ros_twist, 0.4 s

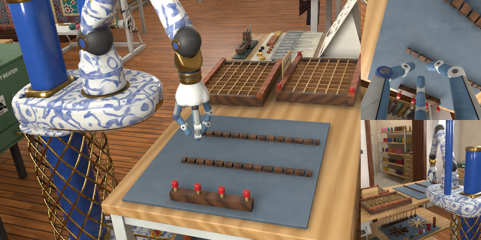R 431 -153 106, -1 0 -100, 100 0 -1, 28, tips 0 -22 146, 19 11 146, -19 11 147. Base. Camera 871 -1140 671, -39 81 -44, 92 38 -12

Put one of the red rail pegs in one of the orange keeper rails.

twist: {linear: {x: 0.003, y: -0.236, z: -0.002}, angular: {x: 0.00, y: -0.02, z: 0.00}}
gripper: {position: 0.028}
thumb: {thumb_x: 0.000, thumb_y: 0.000, thumb_z: 0.000}
index: {index_x: 0.000, index_y: 0.000, index_z: 0.000}
middle: {middle_x: 0.000, middle_y: 0.000, middle_z: 0.000}
cmd_vel: {linear: {x: 0.000, y: 0.000}, angular: {z: 0.000}}
